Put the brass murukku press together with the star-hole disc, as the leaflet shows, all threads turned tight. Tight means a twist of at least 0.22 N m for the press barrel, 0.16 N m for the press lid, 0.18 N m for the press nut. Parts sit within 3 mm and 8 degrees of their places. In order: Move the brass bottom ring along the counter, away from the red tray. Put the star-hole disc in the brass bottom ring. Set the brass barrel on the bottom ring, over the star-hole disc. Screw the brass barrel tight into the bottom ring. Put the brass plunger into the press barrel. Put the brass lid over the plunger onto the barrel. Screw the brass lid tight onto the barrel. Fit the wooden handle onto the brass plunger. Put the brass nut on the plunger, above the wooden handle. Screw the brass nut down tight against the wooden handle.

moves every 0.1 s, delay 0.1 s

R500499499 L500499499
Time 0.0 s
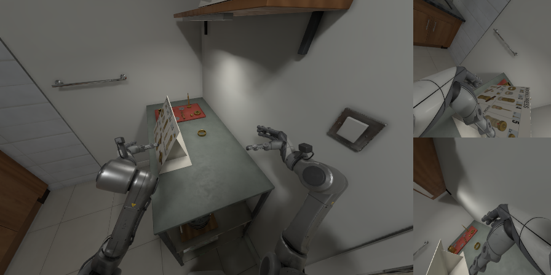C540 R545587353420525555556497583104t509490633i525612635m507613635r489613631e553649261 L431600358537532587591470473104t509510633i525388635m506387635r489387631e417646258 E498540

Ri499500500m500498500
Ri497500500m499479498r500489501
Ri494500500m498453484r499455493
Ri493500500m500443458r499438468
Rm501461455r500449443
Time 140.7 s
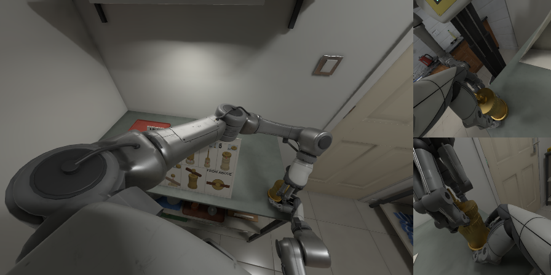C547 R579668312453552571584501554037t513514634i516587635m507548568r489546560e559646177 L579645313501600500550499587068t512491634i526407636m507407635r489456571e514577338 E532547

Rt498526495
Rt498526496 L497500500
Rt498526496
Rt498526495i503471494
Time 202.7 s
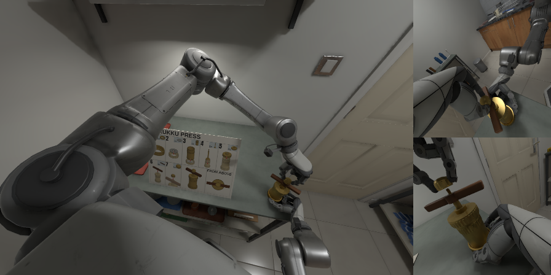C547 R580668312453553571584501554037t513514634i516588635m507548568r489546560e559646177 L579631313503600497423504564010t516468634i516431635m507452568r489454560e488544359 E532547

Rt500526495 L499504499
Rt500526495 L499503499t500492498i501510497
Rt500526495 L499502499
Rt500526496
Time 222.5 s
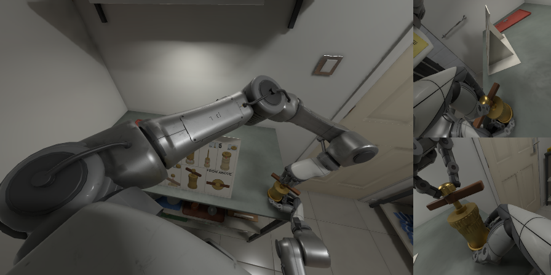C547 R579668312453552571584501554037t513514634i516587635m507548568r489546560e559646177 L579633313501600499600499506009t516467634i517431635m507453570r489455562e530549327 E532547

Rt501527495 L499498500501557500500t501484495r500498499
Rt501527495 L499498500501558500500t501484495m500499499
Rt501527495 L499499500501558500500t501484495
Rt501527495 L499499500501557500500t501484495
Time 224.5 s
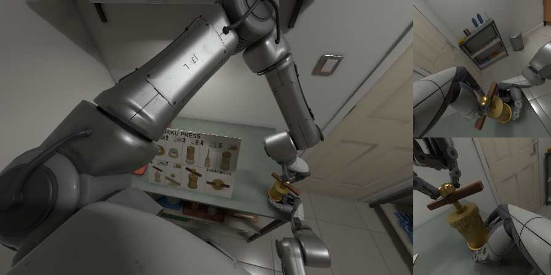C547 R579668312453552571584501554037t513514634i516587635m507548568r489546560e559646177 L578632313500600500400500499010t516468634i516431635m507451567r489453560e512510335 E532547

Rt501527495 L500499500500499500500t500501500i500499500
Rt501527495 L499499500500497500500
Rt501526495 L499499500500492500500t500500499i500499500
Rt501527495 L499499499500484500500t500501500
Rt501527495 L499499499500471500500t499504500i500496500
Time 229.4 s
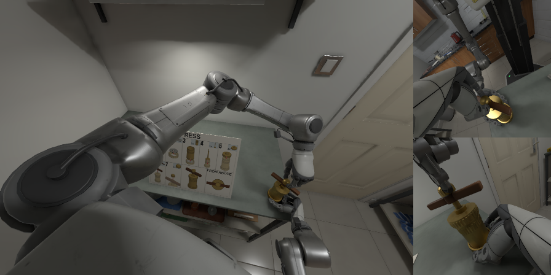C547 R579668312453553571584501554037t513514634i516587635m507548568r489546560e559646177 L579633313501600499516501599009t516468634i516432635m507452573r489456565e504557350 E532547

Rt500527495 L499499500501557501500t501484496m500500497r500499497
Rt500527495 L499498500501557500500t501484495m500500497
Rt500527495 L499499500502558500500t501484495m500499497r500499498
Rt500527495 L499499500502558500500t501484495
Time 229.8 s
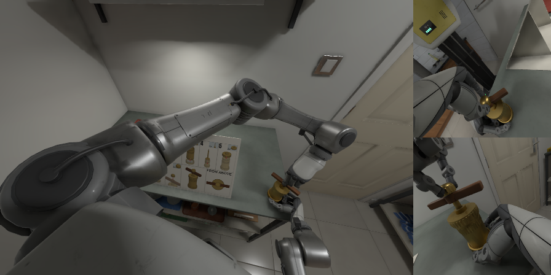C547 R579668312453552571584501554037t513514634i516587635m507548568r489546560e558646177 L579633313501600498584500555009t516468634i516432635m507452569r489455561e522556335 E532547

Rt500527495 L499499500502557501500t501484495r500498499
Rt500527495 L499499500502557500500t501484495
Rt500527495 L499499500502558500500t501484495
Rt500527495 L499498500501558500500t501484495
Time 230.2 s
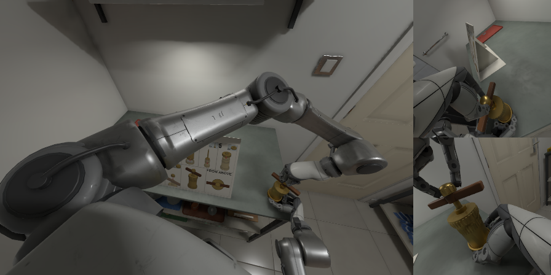C547 R579668312453552571584501554037t513514634i516587635m507548568r489546560e558646177 L579633313500600499597499474010t516468634i516432635m507451568r489453560e530548326 E532547

Rt500527495 L499498500501557500500t501484495e501466494
Rt500527495 L499499500501557500500t501484495
Rt500527495 L499498500501557500500t501484495
Rt500526495 L499498500500557500500t501484495
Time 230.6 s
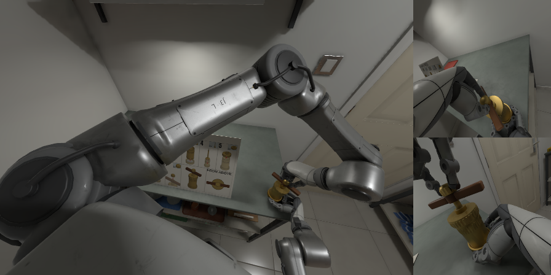C547 R579668312453552571584501554037t513514634i516587635m507548568r489546560e559646178 L579633313500600500545500411010t516468634i516432635m507451568r489453560e531534323 E532547

Rt500527495 L499499500500556500500t500484495
Rt500527495 L499498500500556500500t500484495
Rt500527495 L499498499500556500500t500484495
Rt500526495 L498499500499556499500t500484495e474479520
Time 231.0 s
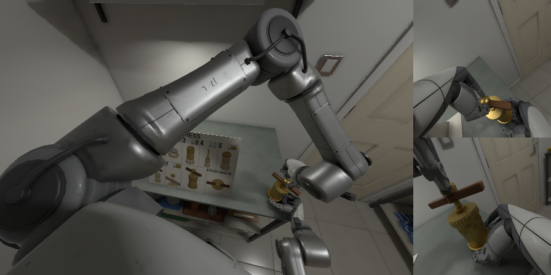C547 R579668312453552571584501554037t513514634i516587635m507548568r489546560e559646177 L579633313499600500464500407010t516468634i516432635m507451568r489453560e525522328 E532547

Rt500527495 L498499500499556499500t500484495
Rt500527495 L498499500499557500500t500484495
Rt500527495 L498499500500552500500t500484495e479486513
Rt500527495 L499498500499543499500t500484495
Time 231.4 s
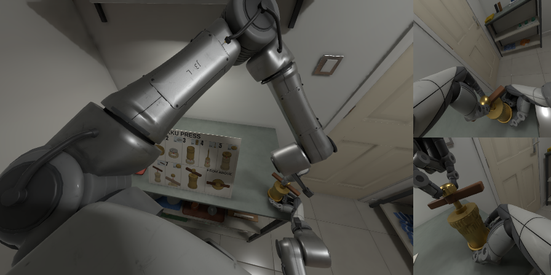C547 R580668312453553571584501554037t513514634i516587635m507548568r489546560e559646177 L579633313499600501407499464010t516468634i516432635m507451568r489453560e514514335 E532547

Rt500527495 L499498500499530499500t500484495
Rt500527495 L499499501499515500500t500484495
Rt500527495 Lt500484495
Rt500527495 Lt500484495
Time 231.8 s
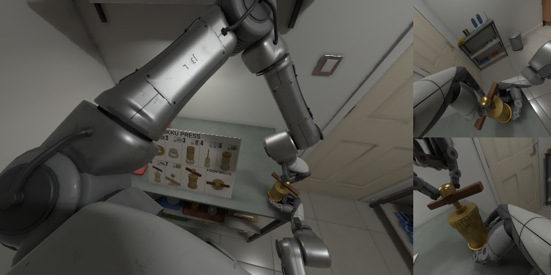C547 R579668312453553571584501554037t513514634i517587635m507548568r489546560e559646177 L578633313499600500400499501010t516468634i516432635m507451568r489453560e512510336 E532547

Rt500527495 Lt500484495
Rt500527495 L499498499500499499500t500491498i502510498
Rt500527495 Lt500499500i500501500
Rt500527495 L499499500500498500500t500501500i500499500
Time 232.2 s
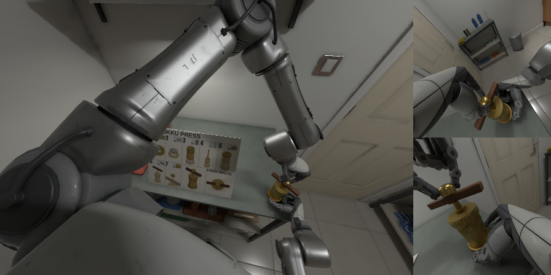C547 R579668312453552571584501554037t513514634i517587635m507548568r489546560e559646177 L579632313500600500400500500011t515468634i517431636m507451568r489453560e511510336 E532547

Rt500527495 L499499500500497500500
Rt500526495 L499499500500492500500t500500499i500500499
Rt500526495 L499499500500483500500t500500499i500499500
Rt500527495 L499500499500471500500t500504500i500496500e504511502
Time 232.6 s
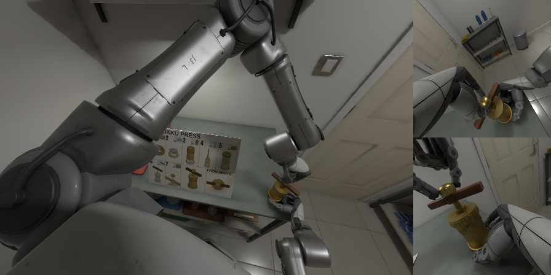C547 R579668312453552571584501554037t513514634i516587635m507548568r489546560e559646177 L579632313500600500400500491013t515470634i516430635m507451568r489453560e511511337 E532547

Rt500526495 L500500499500456500500t499505500i500494500m500501505r500502505
Rt500526495 L500500499500446500500i500496500m499501506r500503507e523515486
Rt500526495 L499499500501443500500t500501501m499500506r500503507
Rt500527495 L499499499501442500500m500500506r500501505
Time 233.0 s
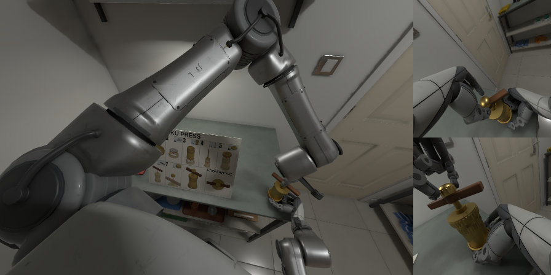C547 R580668312453553571584501554037t513514634i517587635m507548568r489546560e559646177 L579632313500600499427499432020t514475634i516424635m507452573r489456566e516516335 E532547

Rt500526495 L499500499501441501500m500501505r500500504
Rt500526495 L499500499501442501500m500501504
Rt500526495 L499500500501442501500m500500502
Rt500527495 L499500500500442500500m500500502
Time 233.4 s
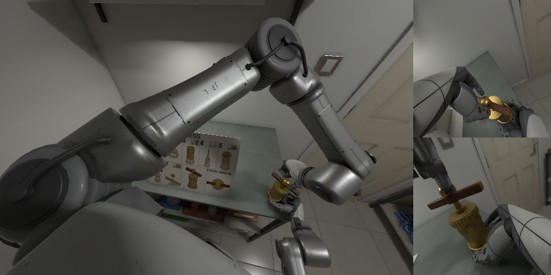C547 R579668312453553571584501554037t513514634i517587635m507548568r489546560e559646177 L579632313500600500503500400019t514474634i517424636m507453579r489456571e526525328 E532547

Rt500527495 L499500500500442500500
Rt500527495 L499500500500442500500
Rt500526495 L499500500500442500500
Rt500526495 L499500500500442500500
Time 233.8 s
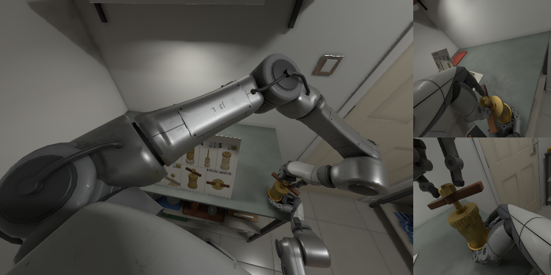C547 R579668312453553571584501554037t513514634i517587635m507548568r489546560e559646177 L579632313500600500578500437019t514474634i517424636m507454580r489456571e531538324 E532547

Rt500527495 L499500500500443500500
Rt500527495 L499500500500443500500
Rt500527495 L498500501500443500500
Rt500527495 L498500501500443499500
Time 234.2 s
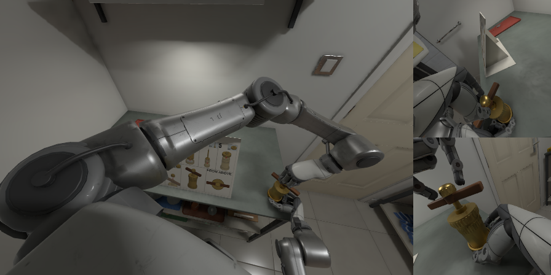C547 R579668312453552571584501554037t513514634i517587635m507548568r489546560e559646177 L579632313500600501599500517019t514474634i517424636m507454580r489456571e530551327 E532547

Rt500527495 L498500501500442499500e473513530
Rt500527495 L498500500499442499500
Rt500527495 L498500501499442499500
Rt500526495 L498499501500442499500
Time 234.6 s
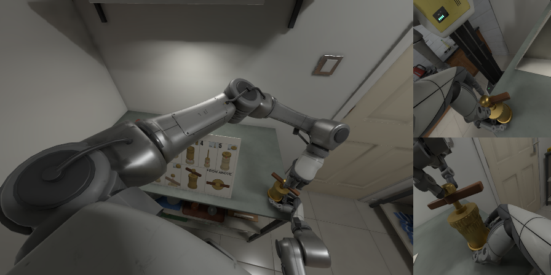C547 R579668312453552571584501554037t513514634i517587635m507548568r489546560e559646177 L579633313499600501553500585019t514474634i517424636m507454580r489456571e519557339 E532547

Rt500526495 L498499500500442499500
Rt500527495 L498499499500442498500
Rt500527495 L498499499500442498500
Rt500526495i503472494 L499499499499446498500
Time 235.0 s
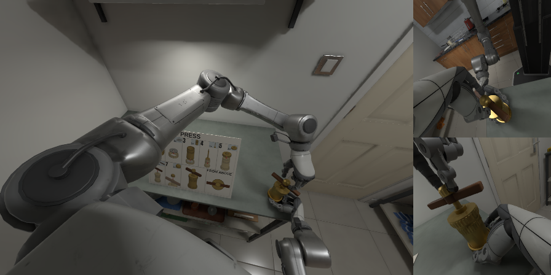C547 R579668312453553571584501554037t513514634i517587635m507548568r489546560e559646177 L579633313498600501471498596019t514474634i517424636m507454580r489456571e499557353 E532547

Rt500526495 L499498499499455498500
Rt500526495 L499498499500469498500
Rt499526496 L499498499500485498500
Rt499526496
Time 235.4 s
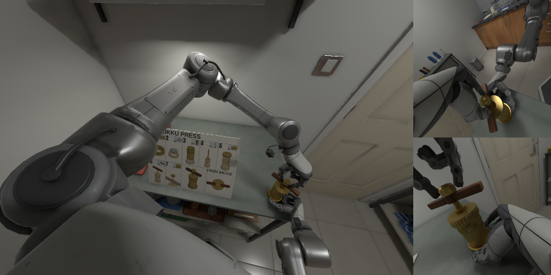C547 R580668312453553571584501554037t513514634i517587635m507548568r489546560e559646177 L579632313499600500424499565019t514474634i517424636m507454580r489456571e490546358 E532547

Rt499526495
Rt499526495
Rt499527495 Lt501496500i500503500
Rt499527496 L499499499501501500500t501494500i500505500
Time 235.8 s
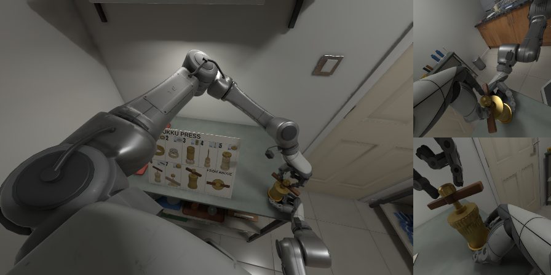C547 R580668312453553571584501554037t513514634i517587635m507548568r489546560e559646177 L579632313500600500423500564019t514474634i517424636m507454580r489456571e489545358 E532547

Rt499527496 L499499499501502500500t501494500i500505500
Rt499527495 L500499499500502500500t501495500i500506500
Rt500527495 L500500499500503500500t500498500i500506500
Rt500527495 L499500499500505500500t500496499i500504499
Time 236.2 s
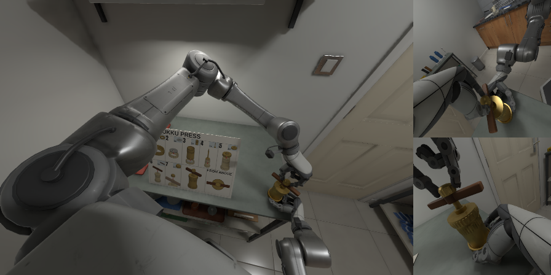C547 R580668312453553571584501554037t513514634i517587635m507548568r489546560e559646177 L579632313500600500424500565011t515469635i517430636m507453580r489456571e489546358 E532547

Rt500527495 L499500499500511500500t501489497i501509497m500500497r500500498
Rt500527495 L499499499500522500500t501483495i502515495r500500497
Rt500527495 L499499499500534500500t502482494i503516494m500500496r500500497
Rt500527495 L499499500500545500500t502482494i503518494m500500497r500500497
